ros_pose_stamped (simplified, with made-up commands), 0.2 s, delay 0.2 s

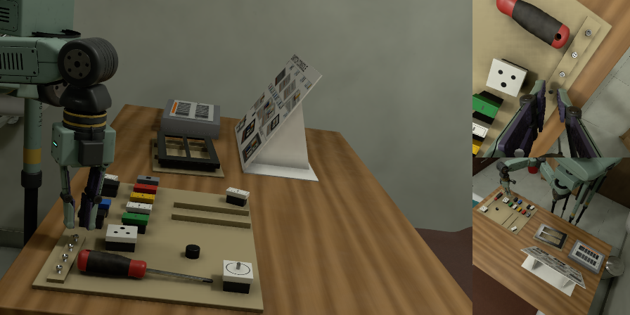R 524 -370 62, 0 0 -100, -68 -73 0, 16. Base. Camera 939 -1144 454, -21 93 -29, 96 26 14
pose: {position: {x: 0.5235, y: -0.3704, z: 0.0615}, orientation: {x: 0.930, y: -0.367, z: 0.002, w: 0.000}}
gripper: {position: 0.0164}
base: {forward: 0.0000, left: 0.0000, turn_left: 0.000}

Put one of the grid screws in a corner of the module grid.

pose: {position: {x: 0.5245, y: -0.3706, z: 0.0410}, orientation: {x: 0.930, y: -0.367, z: 0.002, w: 0.000}}
base: {forward: -0.0001, left: 0.0001, turn_left: 0.000}
